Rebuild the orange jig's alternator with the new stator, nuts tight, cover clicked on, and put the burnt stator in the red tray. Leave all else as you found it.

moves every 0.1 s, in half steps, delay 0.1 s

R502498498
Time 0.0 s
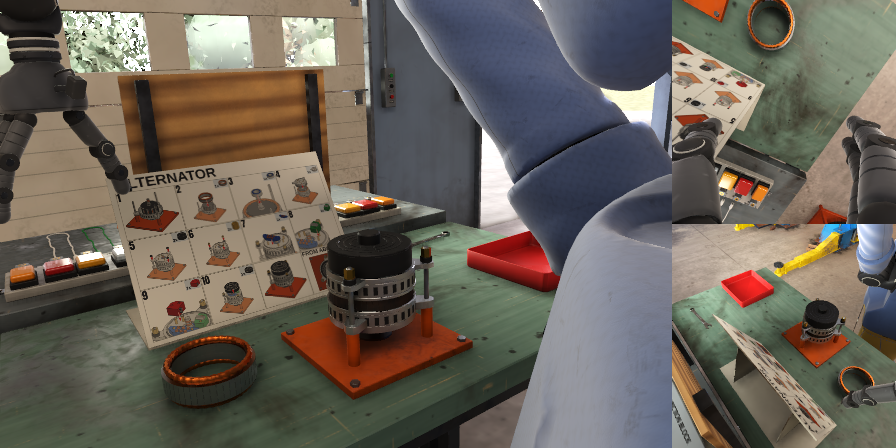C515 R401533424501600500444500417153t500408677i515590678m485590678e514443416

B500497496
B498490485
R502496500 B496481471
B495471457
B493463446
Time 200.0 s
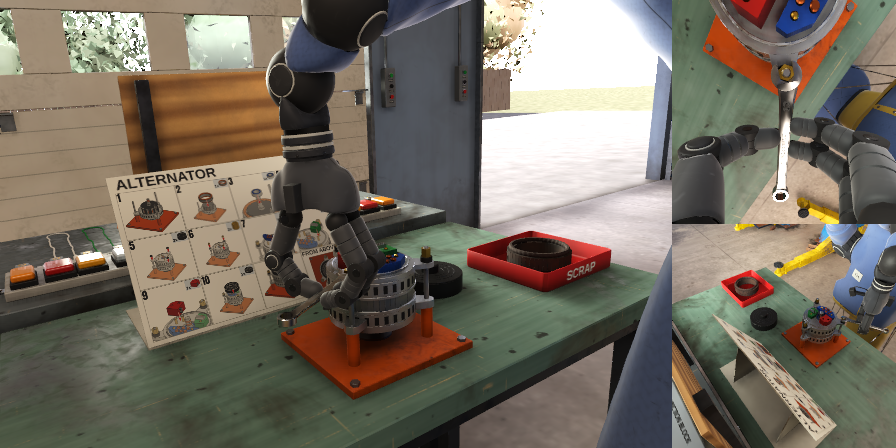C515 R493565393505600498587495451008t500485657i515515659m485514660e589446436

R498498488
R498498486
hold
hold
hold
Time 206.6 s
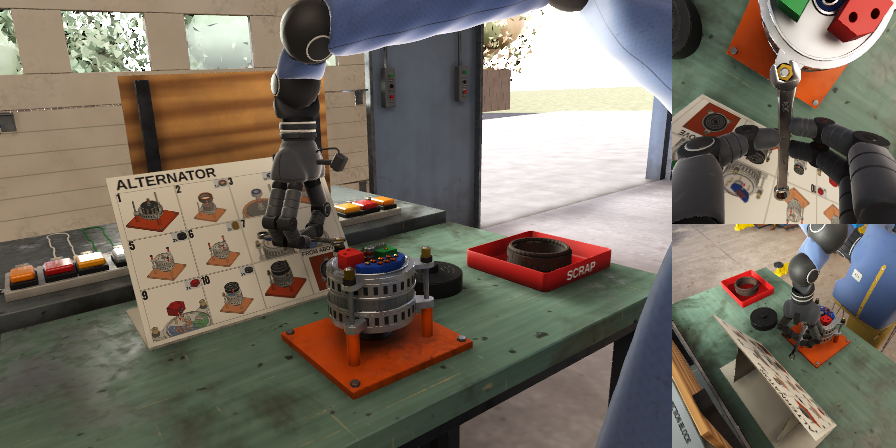C515 R482565453497600495450494413008t500485657i515514659m485515661e595462457

R506496509500518500500
R508498509500518500500
R508498509500518500500
R508498509502520500500
R510496509502520500500
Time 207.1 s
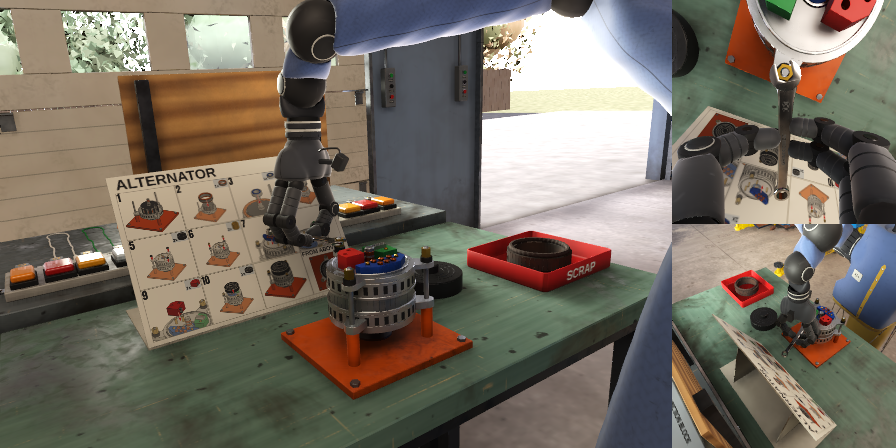C515 R484565456496600495435494424008t500485657i515515659m485515661e597464460

R510496509500518500500e509500503
R510496509500518500500e508492497
R509496507500520500500e507490495
R511498506500520500500e510492496
R512498508500518500500e508498501
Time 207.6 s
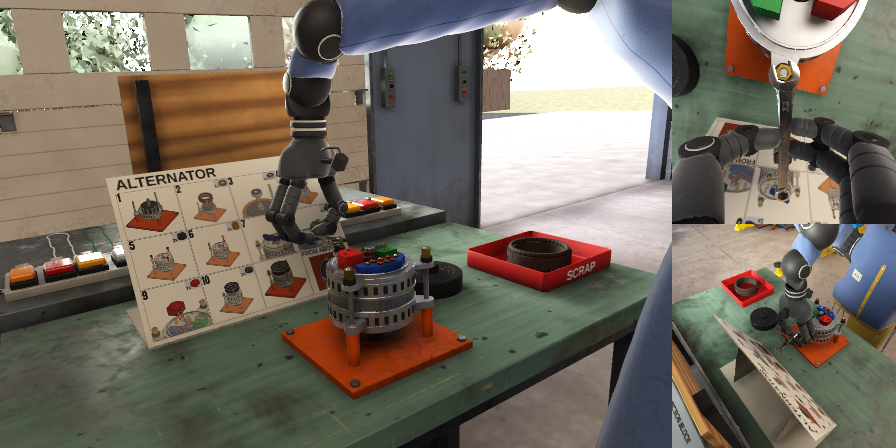C515 R485565458496600496424494435008t500485657i515514659m485515661e600463460

R512496508500518500500
R511496506500520500500
R511498506500520500500
R513498506500518500500
R513496506500518500500
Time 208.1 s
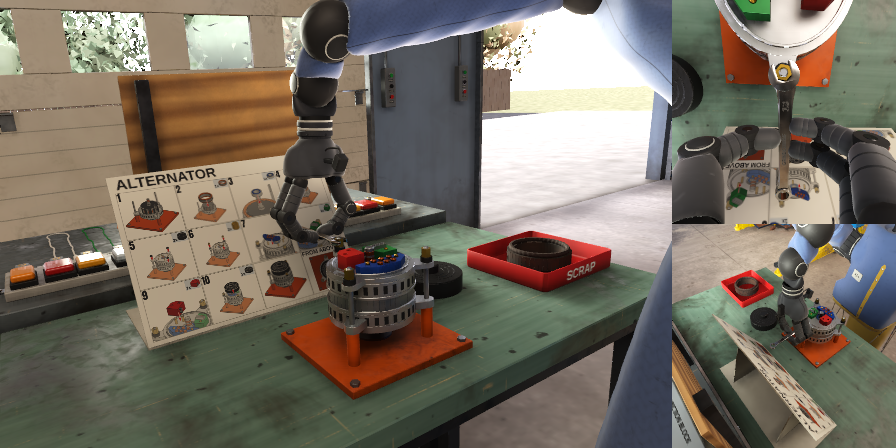C515 R488565460495600497413494450008t500485657i515515659m485515661e602463461

R513496506500520500500
R513498504500520500500
R515498504500518498500
R515498504500518498500
R515496504500520500500
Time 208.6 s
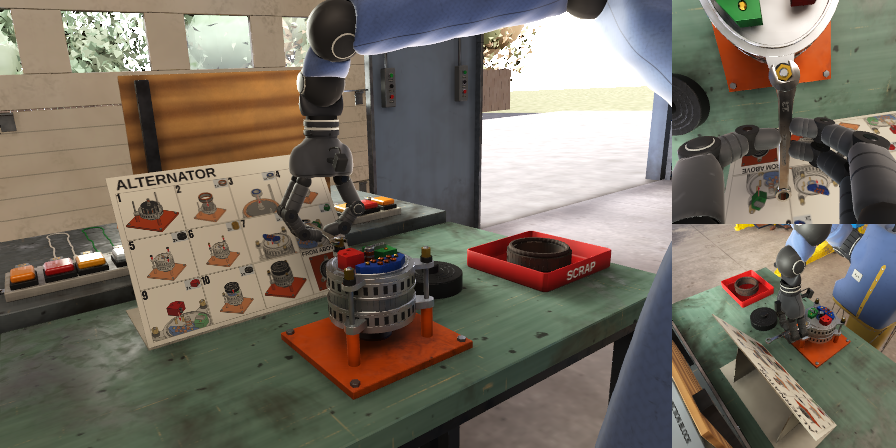C515 R490565461495600498406494465008t500485657i515515659m485515661e605464463

R517496503500520500500e513502506
R517496503500518500500e512494498
R514496502500518500500e511490494
R516498501500520500500e513490494
R516498501500520500500e513490496
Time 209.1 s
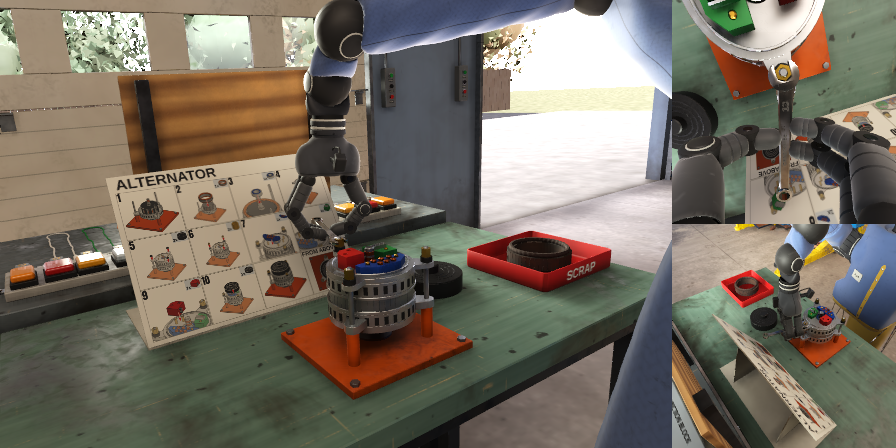C515 R493565462494600499402494482008t500486657i515515659m485516661e608463463

R516496501500520500500
R516496499500520500500
R497498496500496500500
hold
hold
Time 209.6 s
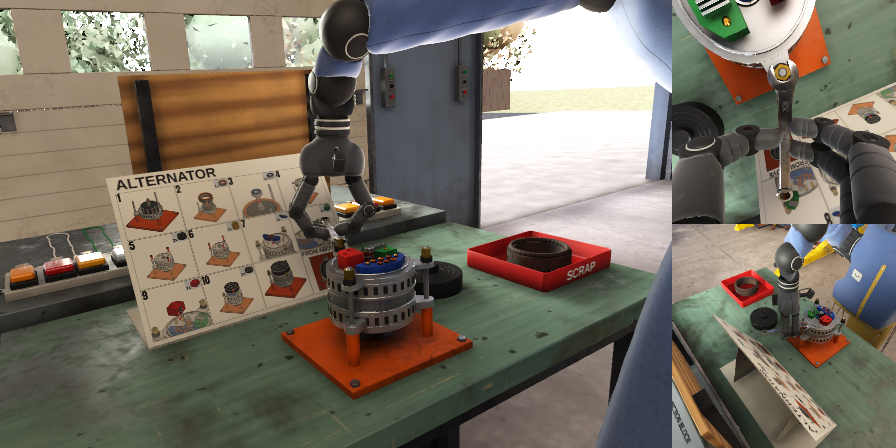C515 R495565463494600499401494491008t500486657i515515659m485516661e609462462

hold
R500498498
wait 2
R495496497500490500500
R493496497502482500500
R492496499502486500500
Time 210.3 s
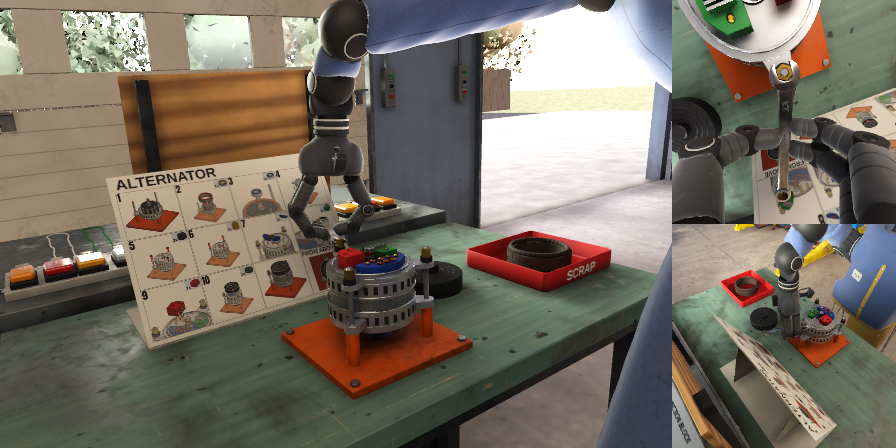C515 R494565462494600499402494484007t500485657i515515659m485515661e609462462

R494498503
R495498507
R495498509
hold
hold
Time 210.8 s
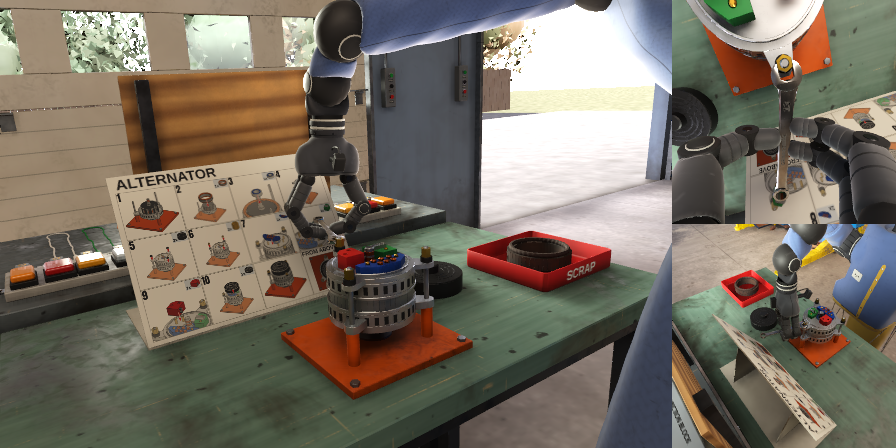C515 R492565464494600499402494480007t500485657i515515659m485515661e607462462

hold
R496496503
R495494507
R493496509
R493496507500498500500e491500497
R495494505e493498495
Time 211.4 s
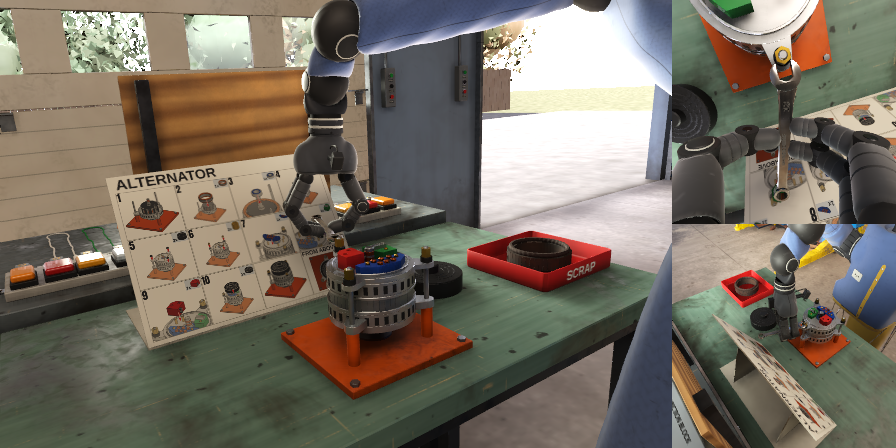C515 R492565466494600499402494480007t500485657i515515659m485515661e607462462

R497486505500500500500
R501472504
R507462505500504500500
R521472515500508500500
R538490530500514500500
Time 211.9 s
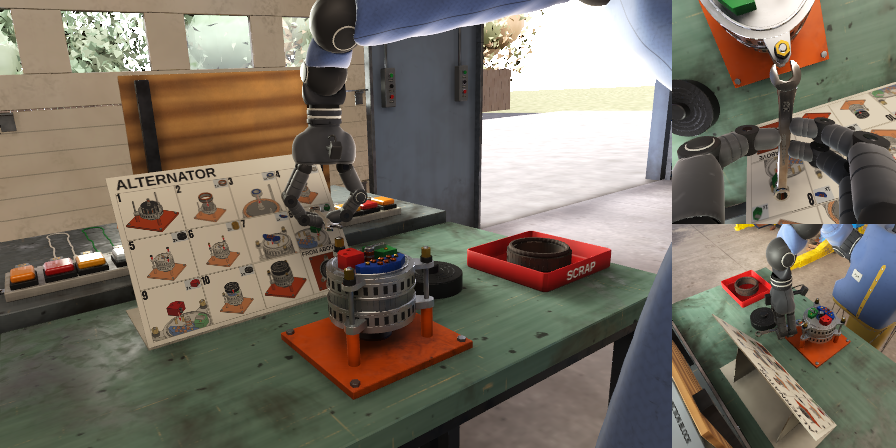C515 R492560468494600499402494481007t500485657i515515659m485515661e607460459

R555508547500520500500e546510521
R569518561500526498500e557514525
R579522572502530498500e566522531
R585524581502534500500t500514492i500485491m500486494e573528534
R582528587500536500500e564530532
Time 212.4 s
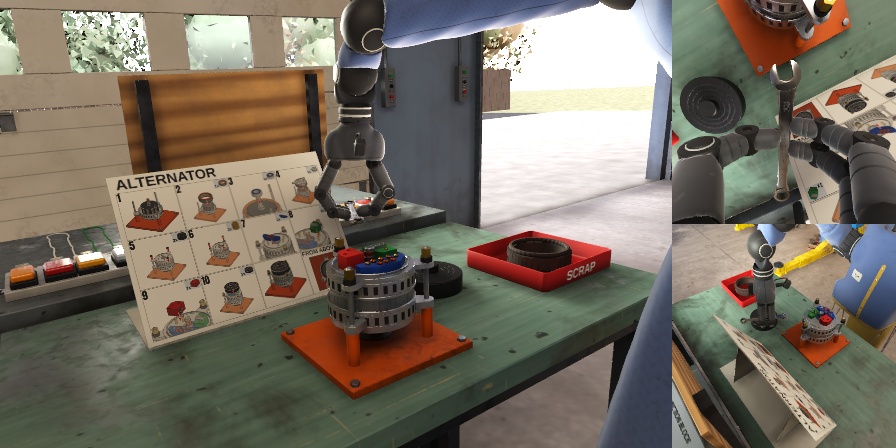C515 R507563482494600500400494501007t500485657i515515659m485515661e621462465

R575530593500538498500e552532530
R561532597502538498500e537534528
R549532597504536499500e525534526
R545534600502536500500e517536526
R548534603502536498500
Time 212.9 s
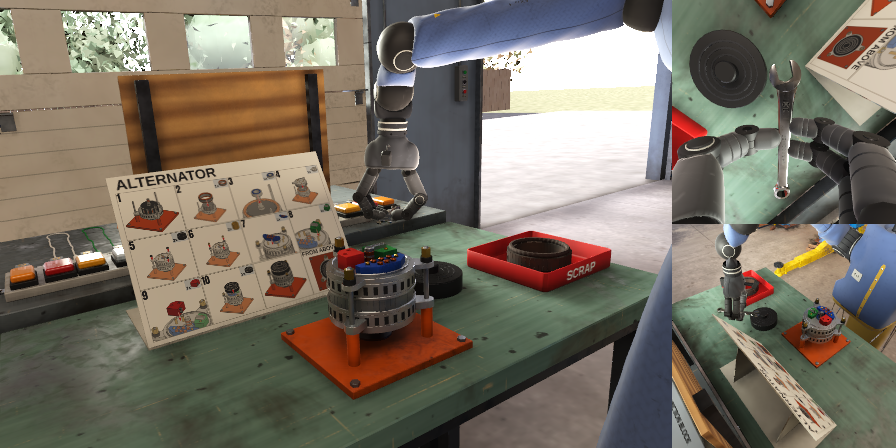C515 R526572508495600502406494534007t500485657i515515659m485515661e635471473

R550534605502536498500
R555536606504538499500
R558534604504538499500e512538524
R562534599504536499500e508534521
R551528585504530499500
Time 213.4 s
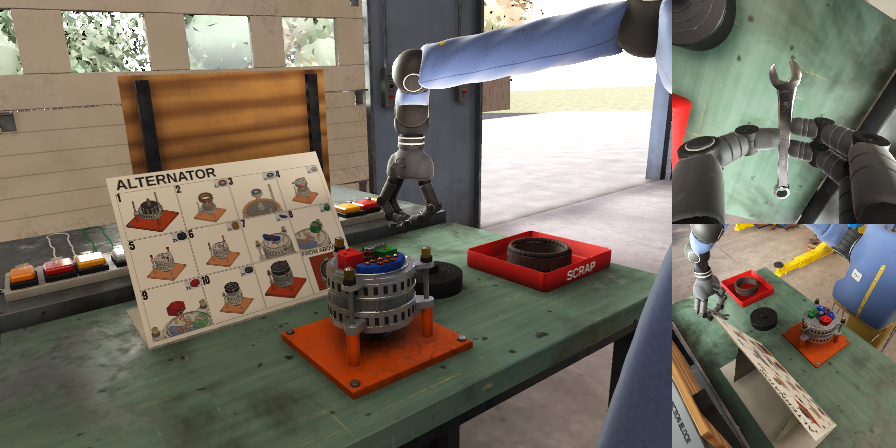C515 R541582537496600503423495564007t500485657i515515659m485515661e639481479

R544526570502526500500
R531526551502520500500
R522532533504512499500
R511536516504506499500
R503536504502502500500e496522511
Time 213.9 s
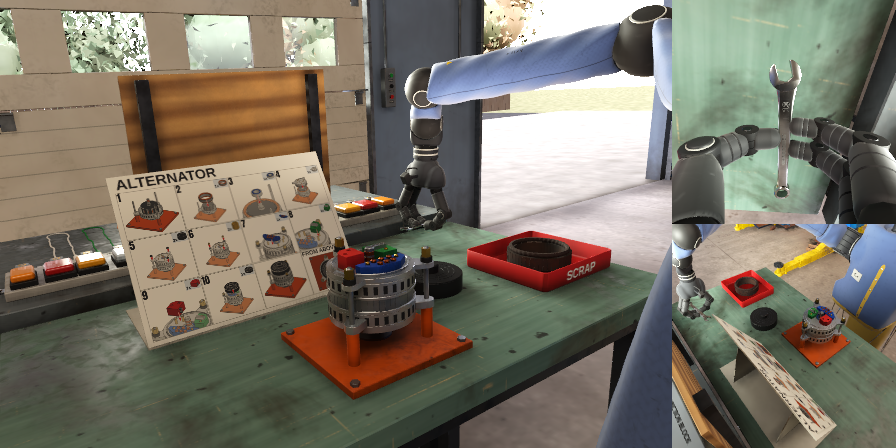C515 R552591554498600505439495579007t500485657i515515659m485515661e641489484

R498530498
R497522496
R499510496
hold
hold
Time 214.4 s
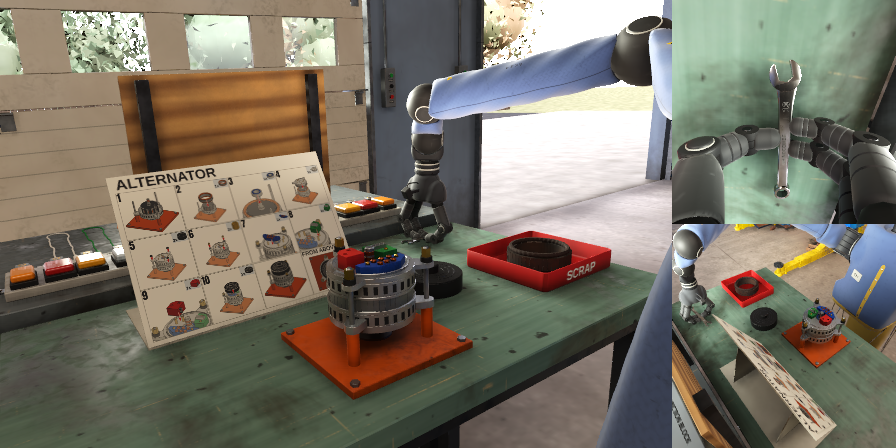C515 R552599555498600505440495580007t500485657i515515659m485515661e641492485

hold
R498496498
hold
R498494498
hold
hold
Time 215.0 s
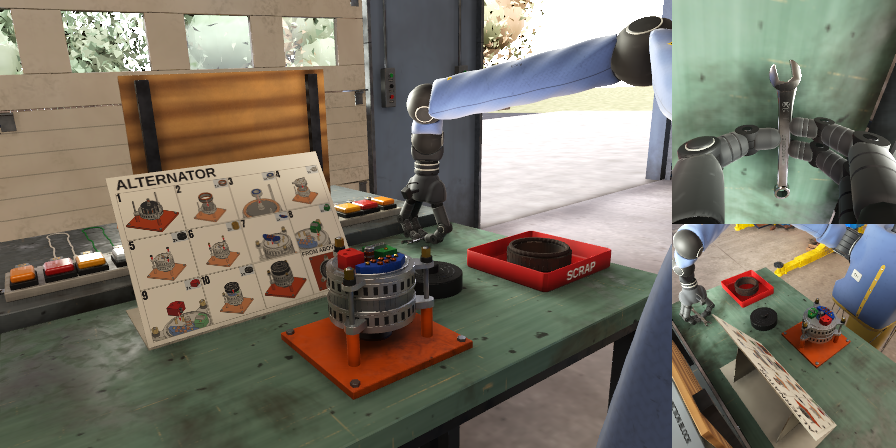C515 R552599555498600505440494579007t500485657i515515659m485515661e641492485

hold
R500498498495500497500t500507496i500493496m500492496
R498496498491500493500t500499500i500499500m500499500
Rt500499500i500501500m500501500
R498492498496500499500t500498500i500503500m500503500
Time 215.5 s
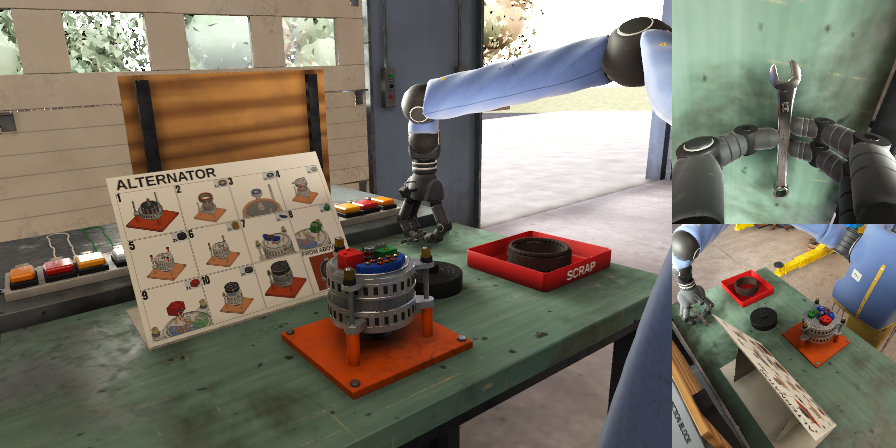C515 R552599555500600501439499580010t500483658i515515659m485515662e637492486

R504484497t500497499i500504499m500504499
R502476498t500492500i500508500m500510499
R499466496t500486501i500514501m500514499
R497460496t500489501i500511501
R498458498
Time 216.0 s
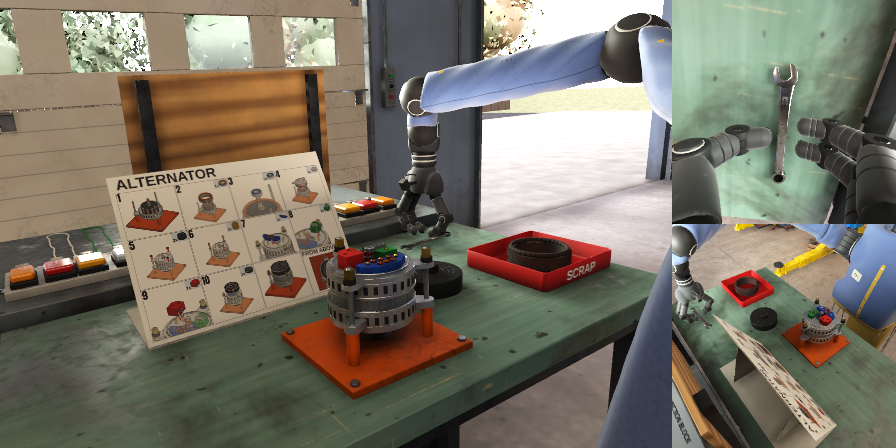C515 R552595555500600500440500580027t500475658i515524659m485524661e636491485

R500462498m500502499e487486494
R500476498e489490496
hold
hold
hold
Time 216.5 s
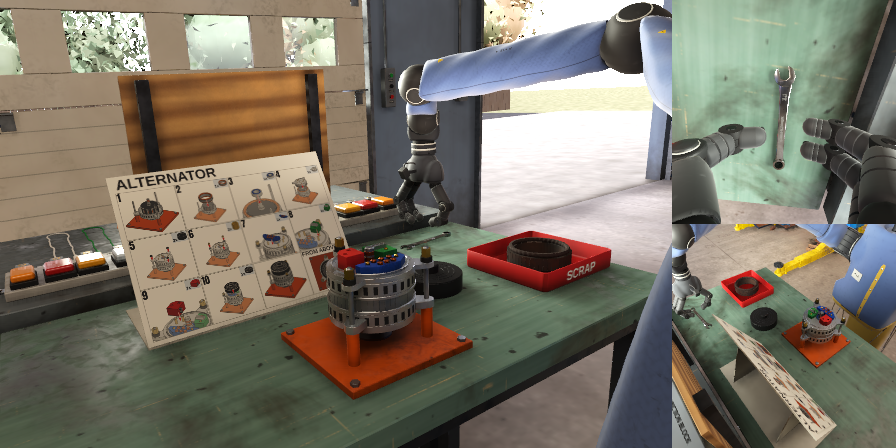C515 R552588555500600500440500580040t500468658i515530660m485531660e634487483

hold
hold
R499496496
R501496496
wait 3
Rt500497503i500503503m500502503
Rt500486513i500515513m500515513
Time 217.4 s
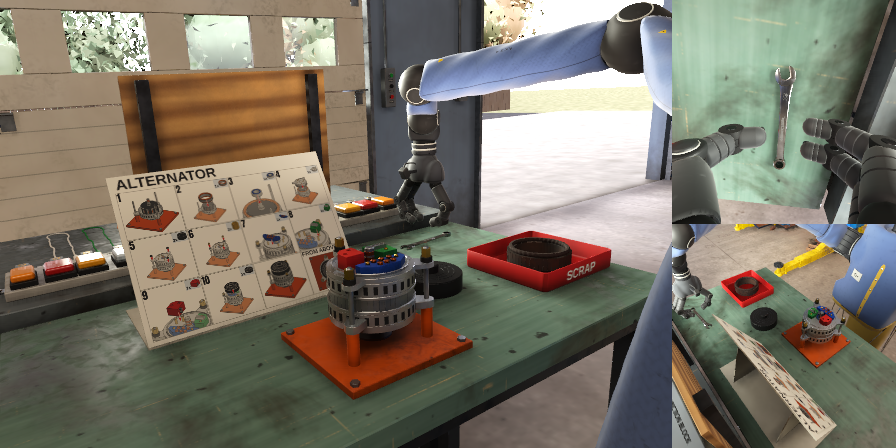C515 R552588555500600500440500580040t500468658i515530660m485531660e635487483

Rt500464520i500537519m500537519
Rt500453516i500545516m500545516
Rt500460506i500539506m500539506
Rt500477499
Rt500487498i500513498m500513498
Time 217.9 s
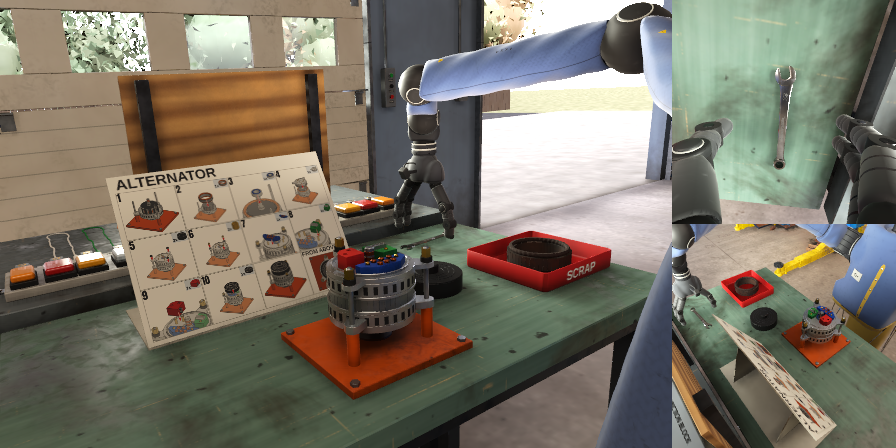C515 R552588555500600500440500580134t500421679i515577680m485577680e635487483

hold
Rt500496499
hold
R498494486500498500500t500502500i500499500m500499500
R494488465500492500500t500508503i500493502m500493502
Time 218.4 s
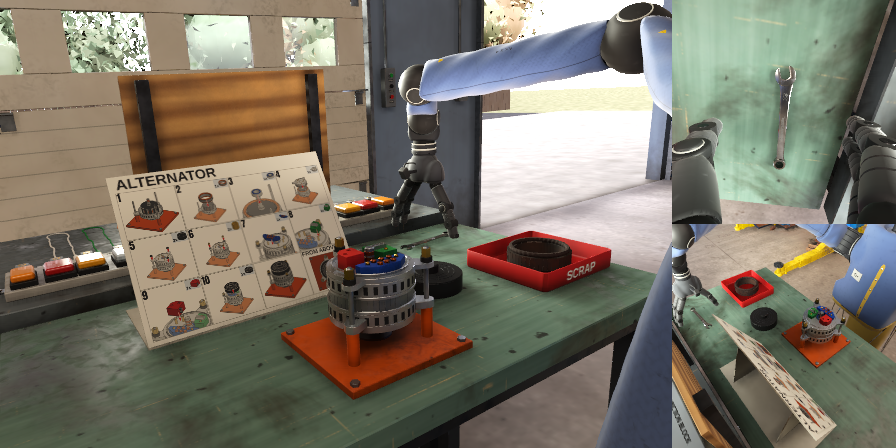C515 R552588555500600500439500580153t500408677i515590678m485591678e635487483

R489482437500486500500t500503500i500497500m500497500
R485478411500480500500t500507502i500495502m500495502e530476485
R481476392500474500500t500516504i500487504m500487504e525450469
R481476377500472500500t500501500i500499500m500499500e523448466
R480478373498472500500t500506501i500494501m500494501e524464476
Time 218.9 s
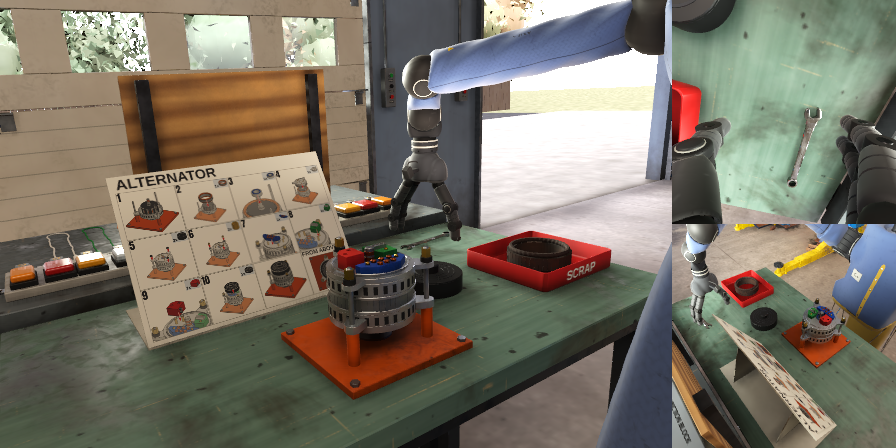C515 R549583534500600501426499568136t500422681i515580681m485580681e642479478

R482486381496474501500t500492497i500506498m500506498e522480484
R482488381498474500500t500504500i500498500m500498500e518484487
R481490375498472500500t500492497i500506498m500506498e514484487
R480486373498472500500i500504498m500504498e510482486
R484486381498474498500e504484487
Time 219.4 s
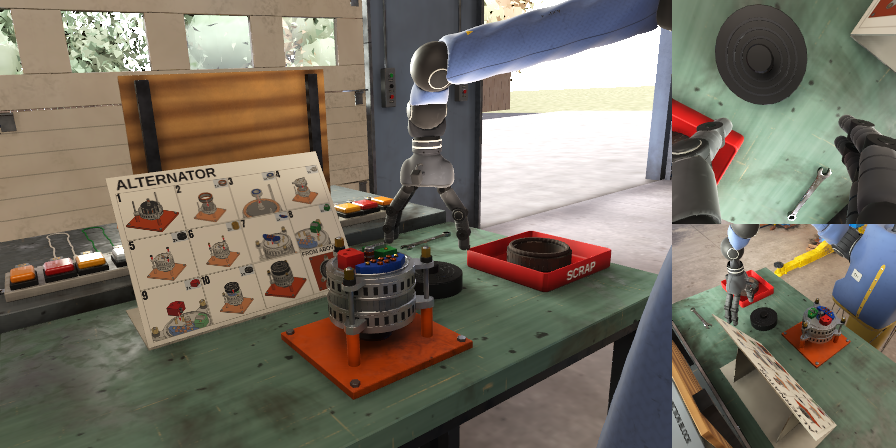C515 R544580502500600501412499547142t500418678i515582680m485582680e648470472

R486488397496476499500e500488490
R489490425496482501500e499492494
R494494452498490500500
R496496478498496500500
hold
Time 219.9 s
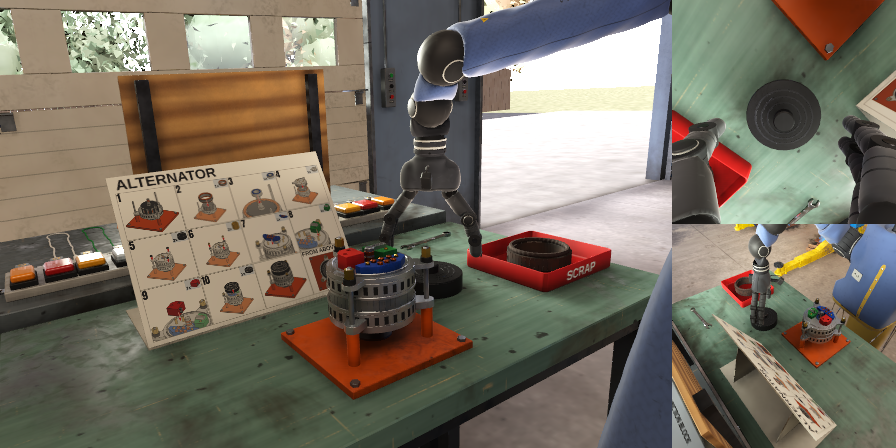C515 R542578482500600501405499532150t500413677i515585678m485585678e648466468

hold
hold
hold
R500528498
R500556498
